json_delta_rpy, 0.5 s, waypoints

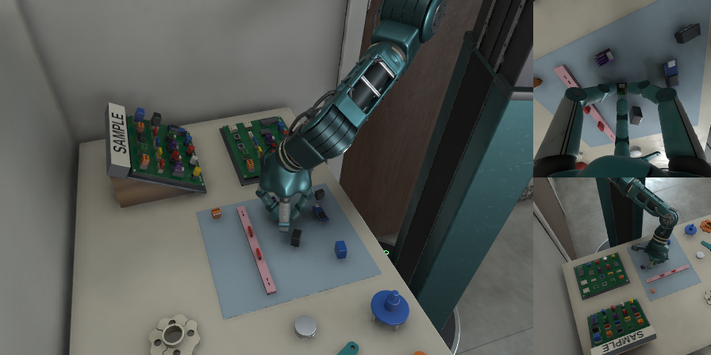R 275 153 786, 0 0 -100, -87 50 0, 21, tips 0 -19 153, 16 9 152, -17 10 152. Base. Camera 275 686 1370, 5 -74 -67, -100 -6 0

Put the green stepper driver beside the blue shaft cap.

{"arm": {"position": {"x": -0.1, "y": -0.2, "z": 0.0}, "rotation": {"roll": 0.0, "pitch": -0.1, "yaw": 0.0}, "grip": 0.06, "thumb": {"thumb_x": 0.0, "thumb_y": 7.5, "thumb_z": 0.0}, "index": {"index_x": -5.3, "index_y": -2.8, "index_z": 0.1}, "middle": {"middle_x": 5.4, "middle_y": -2.8, "middle_z": 0.1}}, "base": {"forward": 0.8, "left": 0.0, "turn_left": 0.0}}
